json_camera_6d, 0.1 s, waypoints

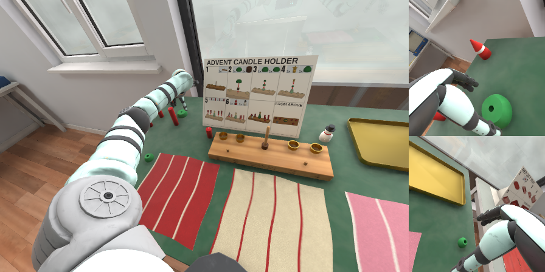R 675 153 190, 16 68 72, 82 -50 28, 81, tips 13 -10 103, 18 89 104, 3 90 105. L -132 -157 817, 16 68 72, 78 36 -52, 76, tips 12 5 104, 18 -83 106, 3 -84 105. Base. Head 42 36. Camera 510, -16 -68 -72
{"right": {"position": [0.675, 0.153, 0.190], "rotation": [-0.548, -0.541, 0.638, 0.820, -0.498, 0.283], "gripper": 0.081, "thumb": [0.013, -0.010, 0.103], "index": [0.018, 0.089, 0.104], "middle": [0.003, 0.090, 0.105]}, "left": {"position": [-0.132, -0.157, 0.817], "rotation": [0.607, -0.640, 0.470, 0.778, 0.359, -0.516], "gripper": 0.076, "thumb": [0.012, 0.005, 0.104], "index": [0.018, -0.083, 0.106], "middle": [0.003, -0.084, 0.105]}, "base": [0.000, 0.000, 0.000], "head": [0.732, 0.630]}

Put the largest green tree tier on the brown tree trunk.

{"right": {"position": [0.675, 0.153, 0.190], "rotation": [-0.558, -0.539, 0.631, 0.814, -0.502, 0.292], "gripper": 0.081, "thumb": [0.013, -0.010, 0.103], "index": [0.018, 0.089, 0.104], "middle": [0.003, 0.090, 0.105]}, "left": {"position": [-0.129, -0.146, 0.827], "rotation": [0.609, -0.640, 0.469, 0.777, 0.360, -0.517], "gripper": 0.076, "thumb": [0.013, 0.005, 0.104], "index": [0.018, -0.083, 0.106], "middle": [0.003, -0.083, 0.105]}, "base": [0.000, 0.000, 0.000], "head": [0.732, 0.630]}
